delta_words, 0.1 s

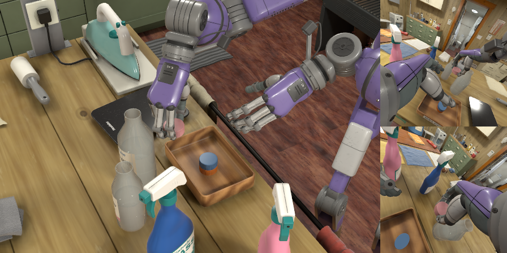R -46 715 797, 1 100 1, -43 1 -90, 35, tips 15 22 124, 24 72 125, 6 72 125, -10 42 56. L 95 685 830, -74 57 35, 43 0 90, 87, tips 15 4 125, 21 -98 125, 4 -98 125, -12 -99 122. Camera 917, -1 67 74, 100 2 0

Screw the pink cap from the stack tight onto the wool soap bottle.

R left 38 up 19 near 34 tipaway 0 close 14t502525493i498487497m500487496r500500500 L right 0 tipaway 0 open 1t500500500i500500500m500500500r500499500
